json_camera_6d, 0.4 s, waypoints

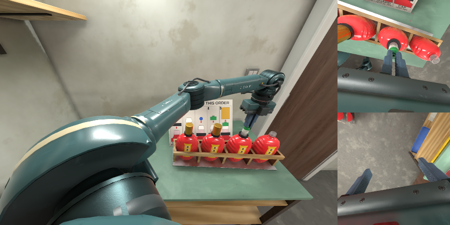R 455 285 13, 0 84 54, -56 -44 70, 110. L 371 55 524, 0 84 54, 100 -2 2, 9. Base. Head 56 32. Camera 591, 0 -84 -54
{"right": {"position": [0.455, 0.285, 0.013], "rotation": [-0.830, 0.300, -0.471, -0.558, -0.445, 0.700], "gripper": 0.110}, "left": {"position": [0.371, 0.055, 0.524], "rotation": [-0.028, -0.536, 0.843, 1.000, -0.016, 0.023], "gripper": 0.009}, "base": [0.000, 0.000, 0.000], "head": [0.977, 0.566]}

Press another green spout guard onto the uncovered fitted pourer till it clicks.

{"right": {"position": [0.455, 0.285, 0.013], "rotation": [-0.830, 0.300, -0.471, -0.558, -0.445, 0.701], "gripper": 0.110}, "left": {"position": [0.371, 0.059, 0.527], "rotation": [-0.028, -0.534, 0.845, 1.000, -0.017, 0.023], "gripper": 0.006}, "base": [0.000, 0.000, 0.000], "head": [0.976, 0.566]}
